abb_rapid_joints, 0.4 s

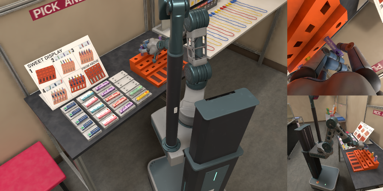R joints 33 -34 8 141 -29 -24 -26, 640 67 994, 75 45 -48, 43 22 88, 0, tips 0 23 126, 19 0 162, 0 -18 94, -15 0 160. Torso joints 575. Base. Camera -615 425 1875, 68 -18 -71, -31 -95 -6
MoveAbsJ [32.9,-33.7,8.3,141.2,-28.9,-24.1,-26.1], vmax, fine, tool0;
g_MoveTo 0.0;
Set_thumb [0.0,23.3,126.2];
Set_index [19.0,0.0,161.8];
Set_middle [0.0,-17.5,94.1];
Set_ring [-15.3,0.0,160.4];
Set_torso [574.8];
Set_base [0.0,0.0,0.0];

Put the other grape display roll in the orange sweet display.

MoveAbsJ [33.3,-33.9,10.6,141.2,-29.6,-25.8,-27.5], vmax, fine, tool0;
g_MoveTo 0.2;
Set_thumb [0.0,29.1,119.6];
Set_index [3.0,0.0,154.9];
Set_middle [0.0,-22.8,95.2];
Set_ring [0.3,0.0,152.6];
